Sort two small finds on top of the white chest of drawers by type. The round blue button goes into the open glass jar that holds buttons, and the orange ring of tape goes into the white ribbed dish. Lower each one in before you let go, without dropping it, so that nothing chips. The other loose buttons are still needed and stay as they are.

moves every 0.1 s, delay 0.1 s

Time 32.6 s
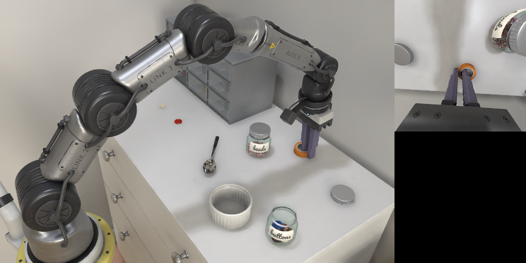C538 R568659430509599505448500585009e504566395

R494488495
R487482487
R478481478500501500500
R471482472500502500500
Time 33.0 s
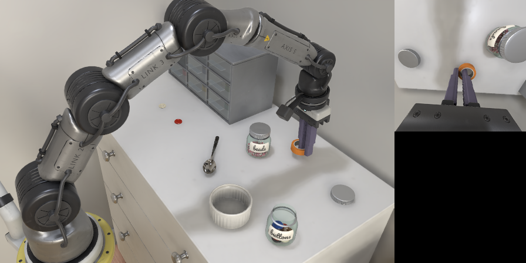C538 R563653426509599505448500585009e500561393

R467484469500502501500
R466487468500502501500
R466489467500503500500
R466490467500503500500e471475480
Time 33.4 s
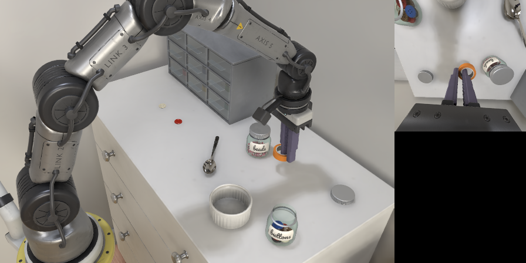C538 R549647412509599506451500587009e488549384

R465491467499503501500
R465493466499503501500
R465495467
R466496467500502500500
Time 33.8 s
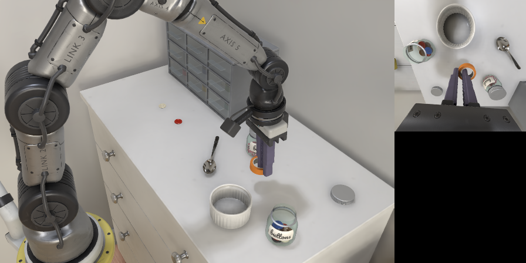C538 R534644397510599505455500589009e475539375

R467498468500503500500
R472502473
R480505481499501501500
R488505489
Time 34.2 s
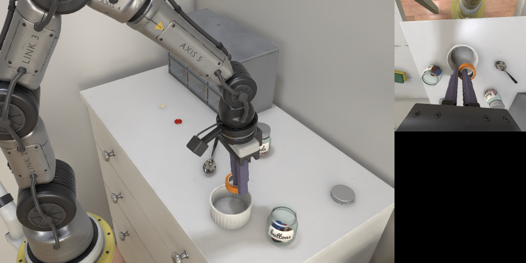C538 R521643385510599505457500590009e462534368

R495503495
hold
hold
hold
R500509500
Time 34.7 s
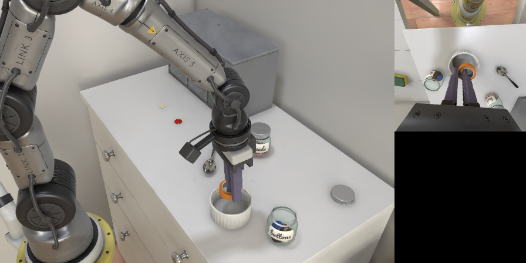C538 R519645383509599504457500590009e460534367

R500519500
R499525500
R500524500
R500518500
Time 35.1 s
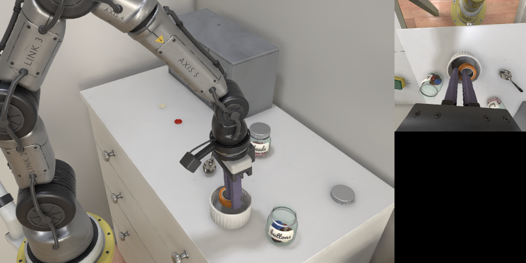C538 R519651383509599504457500590009e464536368

R500511500
hold
hold
R500500500
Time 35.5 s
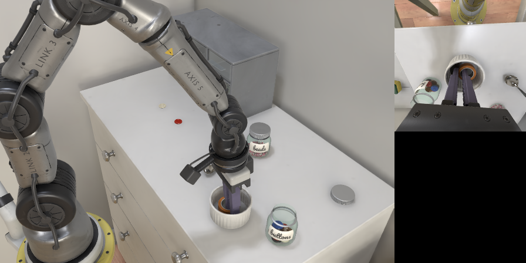C538 R519657383509599504457500590009e468538369

hold
R500500500500500500511
hold
hold
hold
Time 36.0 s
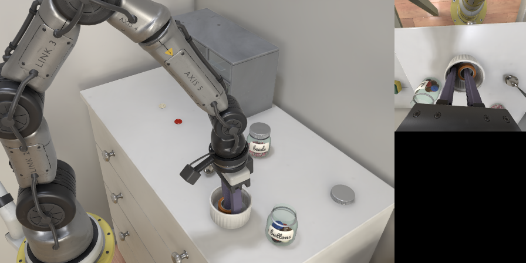C538 R519657383509599504457500590020e468538369

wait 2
R500498500
R500489500
R500478500
R500465500
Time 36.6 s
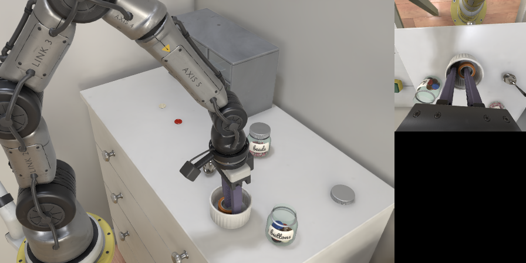C538 R519654383509599504457500590020e467537368

R500456500
R497453499
R493455498
R491464498
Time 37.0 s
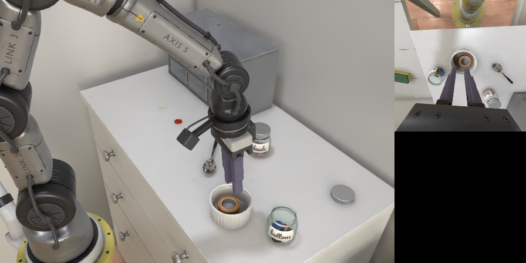C538 R518635383510599504457500590020e455532365

R492475498
R496487499
hold
R500500500
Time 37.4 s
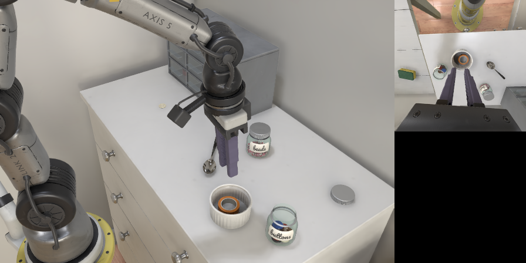C538 R515626382510599504457500590020e446530363

hold
hold
hold
hold
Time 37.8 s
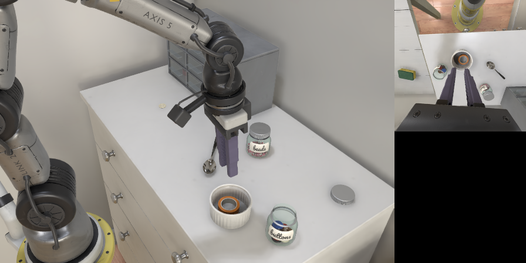C538 R515626382509599504457500590020e446530363

hold
hold
hold
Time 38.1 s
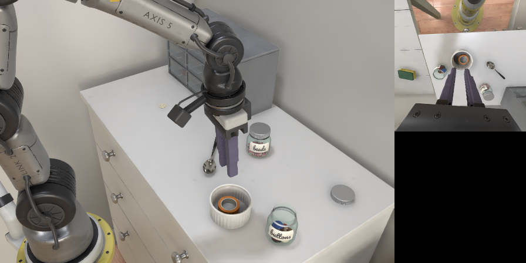C538 R515626382509599504457500590020e446530363

hold
hold
hold
hold
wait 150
done
